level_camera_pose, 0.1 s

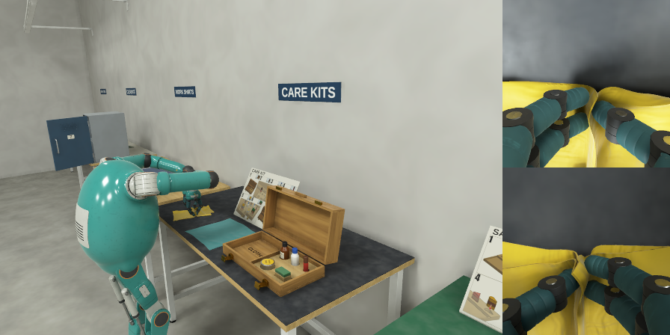R -375 756 1954, -3 100 3, -92 -2 -39, 1, tips 0 -13 145, 12 7 146, -12 4 147. L -412 756 2043, -1 100 -5, 93 3 37, 1, tips 0 13 146, 12 -6 148, -12 -4 148. Base. Camera 775, -1 24 97, 100 4 0
R406689738497600503408498461001t500500500i500500500m500500500 L397689761499600495593503537001t500500500i500500500m500500500 B500500500

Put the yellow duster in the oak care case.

R406688738497600503408498461000t500512495i500492497m500490496 L397688761499600495593503537000t500486494i500508495m500511495
